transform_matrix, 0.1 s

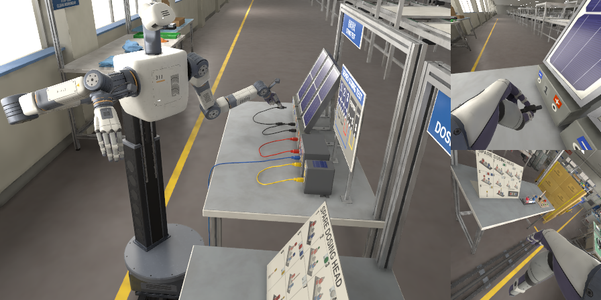R 363 -422 325, 0 0 -100, 91 -42 0, 96, tips 15 -12 123, 21 106 124, 4 106 125, -13 107 122, -28 104 102. L 166 843 80, 48 39 -79, 63 -78 -1, 3, tips 15 -33 124, 17 -58 125, 7 -45 63, -10 -42 56, -22 -41 51. Base. Camera 1333 -987 863, -59 67 -45, 75 66 0
right matrix: 0.420 0.907 0.000 0.363 0.907 -0.420 0.002 -0.422 0.002 -0.001 -1.000 0.325; gripper: 0.096; thumb: 0.015 -0.012 0.123; index: 0.021 0.106 0.124; middle: 0.004 0.106 0.125; ring: -0.013 0.107 0.122; little: -0.028 0.104 0.102
left matrix: 0.617 0.625 0.478 0.166 0.489 -0.781 0.390 0.843 0.617 -0.007 -0.787 0.080; gripper: 0.003; thumb: 0.015 -0.033 0.124; index: 0.017 -0.058 0.125; middle: 0.007 -0.045 0.063; ring: -0.010 -0.042 0.056; little: -0.022 -0.041 0.051
base: 0.000 0.000 0.000

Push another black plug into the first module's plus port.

left matrix: 0.618 0.621 0.483 0.186 0.489 -0.784 0.383 0.856 0.616 0.000 -0.788 0.065; gripper: 0.000; thumb: 0.019 -0.064 0.110; index: 0.022 -0.030 0.110; ring: -0.011 -0.042 0.056; little: -0.021 -0.041 0.051
